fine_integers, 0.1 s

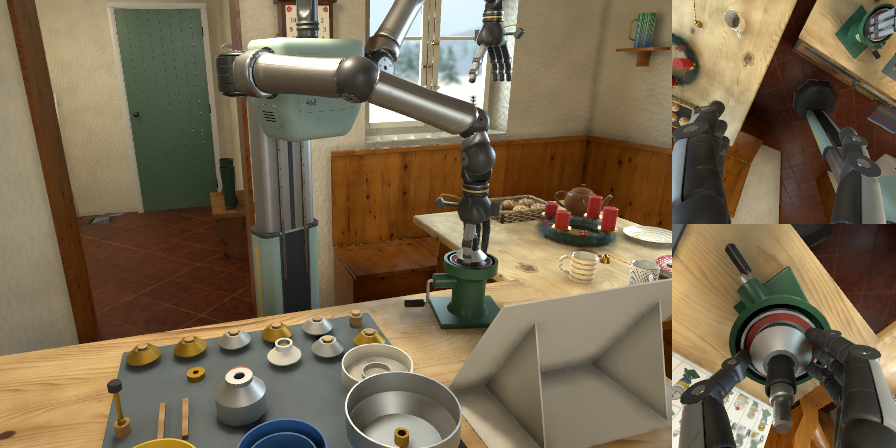R 590 84 168, -1 3 -100, -41 91 3, 69, tips 0 -47 145, 23 33 147, 0 40 147, -23 32 147. L 364 430 566, 0 0 -100, 0 -100 0, 126, tips 0 76 145, 23 -74 147, 0 -74 147, -23 -74 147. Base. Camera 1231 -857 607, -74 60 -31, 63 77 -2
59013,8353,16772,-6631,30701,467,6913,0,-4705,14485,2303,3257,14669,0,3978,14660,-2303,3247,14664,36435,43026,56593,31396,-11,-34,12610,0,7573,14486,2303,-7405,14655,0,-7405,14655,-2303,-7405,14655,0,0,0

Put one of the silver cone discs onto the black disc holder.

59003,8351,16968,-6624,30699,464,7085,0,-4791,14486,2303,3328,14656,0,4072,14658,-2303,3316,14648,36429,43013,56599,31389,-11,-33,12610,0,7573,14486,2303,-7404,14655,0,-7405,14655,-2303,-7405,14655,9,11,2
